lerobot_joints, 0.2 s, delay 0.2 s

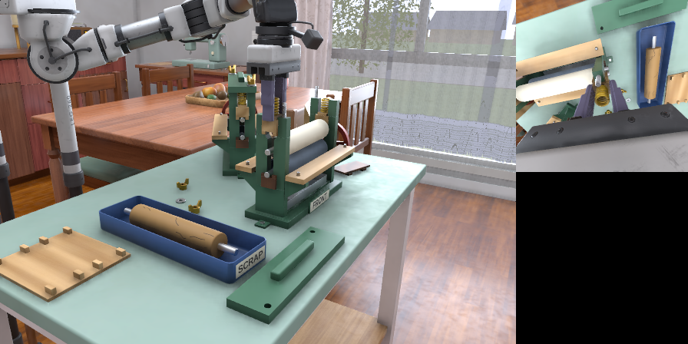R joints -32 105 84 84 -105 -97 -36, 791 -116 1069, 0 -1 -100, -31 -95 0, 27. Torso joints 659. Base. Camera 965 -887 1229, -24 91 -33, 97 26 1
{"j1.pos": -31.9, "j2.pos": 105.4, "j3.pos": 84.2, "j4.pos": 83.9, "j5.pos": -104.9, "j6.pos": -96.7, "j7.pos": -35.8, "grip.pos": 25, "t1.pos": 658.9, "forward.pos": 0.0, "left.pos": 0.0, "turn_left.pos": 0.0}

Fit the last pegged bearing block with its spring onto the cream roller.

{"j1.pos": -32.0, "j2.pos": 104.6, "j3.pos": 84.7, "j4.pos": 84.6, "j5.pos": -104.1, "j6.pos": -96.1, "j7.pos": -36.1, "grip.pos": 0, "t1.pos": 658.9, "forward.pos": 0.0, "left.pos": 0.0, "turn_left.pos": 0.0}
